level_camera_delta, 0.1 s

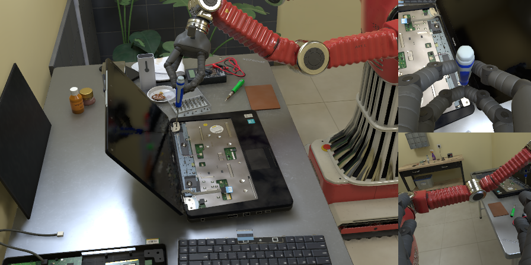R 308 514 1675, 3 12 -99, -99 13 -2, 126, tips 18 -74 147, 18 74 147, -18 74 147, -18 -74 147. L -63 679 1091, -27 64 -72, -96 -14 23, 12, tips 18 14 146, 18 -15 146, -18 -5 145, -18 4 145. Camera 1582, -2 60 80, 100 3 0

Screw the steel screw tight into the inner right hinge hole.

R500500500500500500500 L499501500501490500488t500468481i502547464m500542464r500458464
